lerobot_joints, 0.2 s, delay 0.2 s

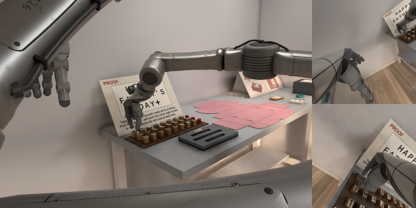R joints 93 25 -81 39 -104 60 -138, 851 -33 53, -2 0 -100, 100 -6 -2, 9, tips 16 32 134, 17 69 135, 7 47 80, -11 43 72. L joints 61 71 -17 122 76 -106 54, 586 337 278, 0 0 -100, -100 0 0, 104, tips 9 10 133, 25 -112 135, 6 -113 135, -11 -113 131. Torso joints 555. Base. Camera 142 495 364, 72 -65 -25, -68 -73 -5
{"right_j1.pos": 92.8, "right_j2.pos": 24.6, "right_j3.pos": -81.4, "right_j4.pos": 38.8, "right_j5.pos": -104.2, "right_j6.pos": 59.9, "right_j7.pos": -137.6, "right_grip.pos": 9, "right_thumb_x.pos": 15.5, "right_thumb_y.pos": 32.2, "right_thumb_z.pos": 134.3, "right_index_x.pos": 16.6, "right_index_y.pos": 68.8, "right_index_z.pos": 135.1, "right_middle_x.pos": 6.8, "right_middle_y.pos": 46.8, "right_middle_z.pos": 80.2, "right_ring_x.pos": -10.5, "right_ring_y.pos": 43.4, "right_ring_z.pos": 71.5, "left_j1.pos": 61.0, "left_j2.pos": 70.8, "left_j3.pos": -16.8, "left_j4.pos": 122.1, "left_j5.pos": 76.0, "left_j6.pos": -106.0, "left_j7.pos": 53.6, "left_grip.pos": 100, "left_thumb_x.pos": 8.8, "left_thumb_y.pos": 9.9, "left_thumb_z.pos": 133.1, "left_index_x.pos": 24.9, "left_index_y.pos": -112.5, "left_index_z.pos": 134.8, "left_middle_x.pos": 6.5, "left_middle_y.pos": -112.6, "left_middle_z.pos": 135.3, "left_ring_x.pos": -11.4, "left_ring_y.pos": -113.3, "left_ring_z.pos": 131.3, "t1.pos": 554.5, "forward.pos": 0.0, "left.pos": 0.0, "turn_left.pos": 0.0}

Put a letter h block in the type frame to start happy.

{"right_j1.pos": 91.5, "right_j2.pos": 23.3, "right_j3.pos": -82.0, "right_j4.pos": 37.0, "right_j5.pos": -105.0, "right_j6.pos": 57.9, "right_j7.pos": -137.6, "right_grip.pos": 2, "right_thumb_x.pos": 16.5, "right_thumb_y.pos": 38.2, "right_thumb_z.pos": 134.3, "right_index_x.pos": 16.6, "right_index_y.pos": 64.8, "right_index_z.pos": 135.2, "right_middle_x.pos": 6.7, "right_middle_y.pos": 46.7, "right_middle_z.pos": 80.1, "right_ring_x.pos": -10.6, "right_ring_y.pos": 43.4, "right_ring_z.pos": 70.7, "left_j1.pos": 61.0, "left_j2.pos": 70.8, "left_j3.pos": -16.7, "left_j4.pos": 122.2, "left_j5.pos": 76.1, "left_j6.pos": -106.0, "left_j7.pos": 53.7, "left_grip.pos": 100, "left_thumb_x.pos": 8.8, "left_thumb_y.pos": 9.9, "left_thumb_z.pos": 133.1, "left_index_x.pos": 24.9, "left_index_y.pos": -112.5, "left_index_z.pos": 134.8, "left_middle_x.pos": 6.5, "left_middle_y.pos": -112.6, "left_middle_z.pos": 135.3, "left_ring_x.pos": -11.4, "left_ring_y.pos": -113.3, "left_ring_z.pos": 131.3, "t1.pos": 554.6, "forward.pos": 0.0, "left.pos": 0.0, "turn_left.pos": 0.0}
